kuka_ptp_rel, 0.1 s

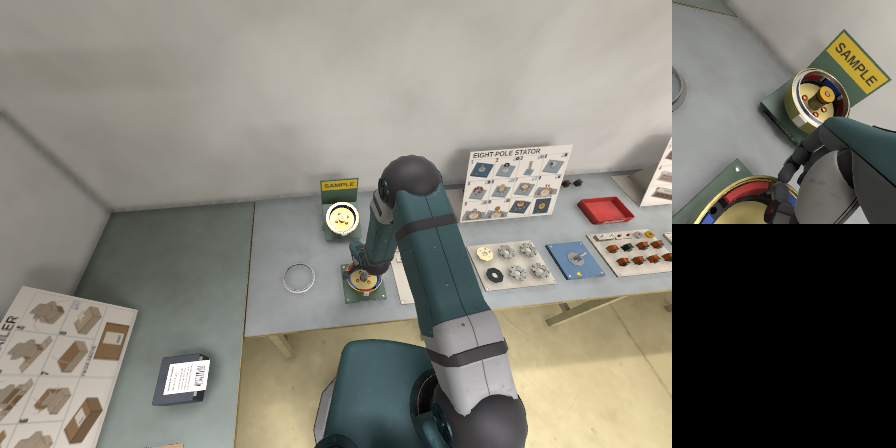R joints -28 62 118 -36 0, 468 231 866, -1 0 -100, 89 46 0, 0, tips 17 35 106, 19 54 108, 6 44 69. Torso joints 817. Base. Head 14 55. Camera 10 191 1758, 56 14 -82, 24 -97 0

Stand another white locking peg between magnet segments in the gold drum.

PTP_REL {A1 -0.02, A2 0.12, A3 -0.11, A4 0.00, A5 0.01}
